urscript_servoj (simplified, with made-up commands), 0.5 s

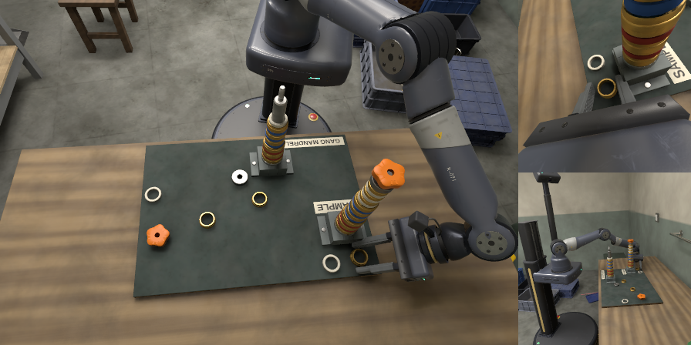R joints -37 86 25 -44 94 -58, 626 236 27, 16 -75 -64, -98 -21 0, 41. Torso joints 510. Base. Camera 820 32 674, -47 -5 -88, -18 98 4
servoj([-0.6491, 1.5035, 0.4321, -0.7710, 1.6455, -1.0064])
rq_move(160)
set_torso([0.510])
set_base([0.000, 0.000, 0.0000])

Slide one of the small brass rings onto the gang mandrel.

servoj([-0.6511, 1.5082, 0.4255, -0.7758, 1.6517, -1.0058])
rq_move(200)
set_base([0.000, 0.000, 0.0001])
